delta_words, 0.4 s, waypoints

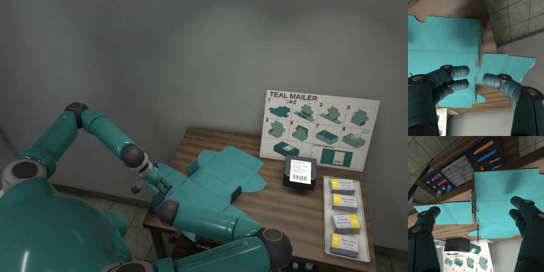R -62 942 611, 32 88 36, -76 0 65, 117, tips 0 -70 146, 12 64 147, -12 65 147. L -211 906 765, 21 94 25, -76 0 65, 20, tips 0 19 129, 12 -18 131, -12 -18 131. Base. Camera 1791, -4 65 76, 100 6 0

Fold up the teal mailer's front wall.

R right 0 close 29t500512500i500481500m500481500 L right 33 down 9 away 4 tipnear 7 tipleft 5 close 1t500500500i500500500m500500501 B500500500
